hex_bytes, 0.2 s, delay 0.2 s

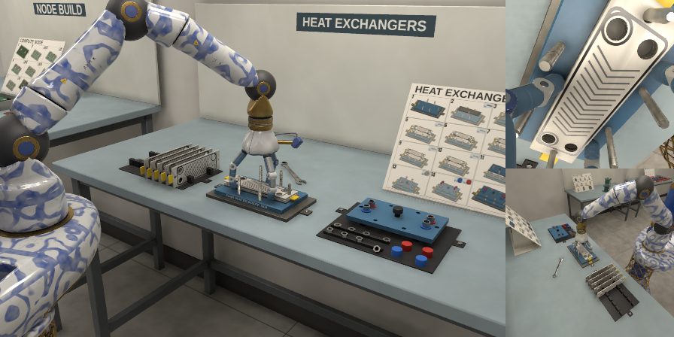R 17 454 1087, 0 100 0, -60 0 -80, 98, tips 0 -36 148, 57 36 146, -57 36 146. Base. Camera 496, 0 35 94, 100 1 0

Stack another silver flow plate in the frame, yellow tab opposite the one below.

8008008008008008003B78007B37F48318168017C8822801800800800
